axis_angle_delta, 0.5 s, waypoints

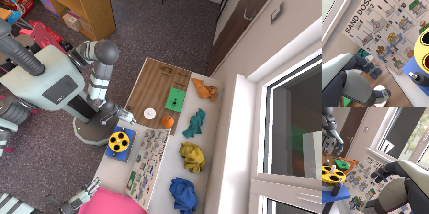R 533 -239 1006, -15 64 -75, 48 71 51, 50, tips 13 8 105, 20 71 105, 5 71 105, -8 34 55. L 448 104 954, 0 1 -100, -93 -37 0, 31, tips 12 -18 104, 20 -62 105, 5 -61 105, -8 -34 55. Base. Camera 677 -5 1829, -14 33 -93, 79 60 10

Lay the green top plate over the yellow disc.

right position: 0.0 0.1 0.0; rotation: -0.99 0.14 -0.04 0.1; gripper: 5.0; thumb: 0.0 0.0 0.0; index: 0.0 0.0 0.0; middle: 0.0 0.0 0.0; ring: 0.0 0.0 0.0
left position: 2.5 18.7 -2.4; rotation: -0.01 0.01 -1.00 27.9; gripper: 3.1; thumb: 0.0 0.0 0.0; index: 0.0 0.0 0.0; middle: 0.0 0.0 0.0; ring: 0.0 0.0 0.0
base: 0.0 0.0 0.0
